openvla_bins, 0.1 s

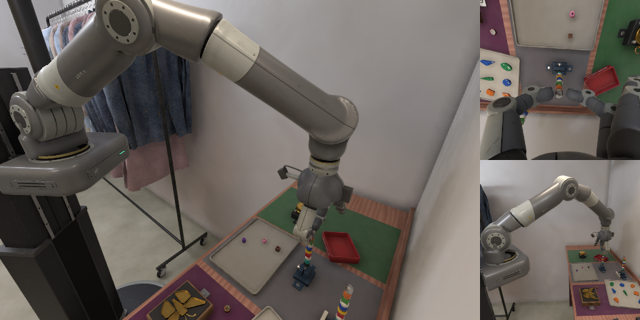R 178 179 544, 1 91 42, 65 -33 69, 20, tips 0 -23 158, 30 121 161, 0 21 160, -30 123 158. Base. Camera 1431, 0 -91 -42

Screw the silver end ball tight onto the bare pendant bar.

128 128 128 128 92 111 34 128 128 128 128 128 128 128 128 128 128 128 128 128 128 128
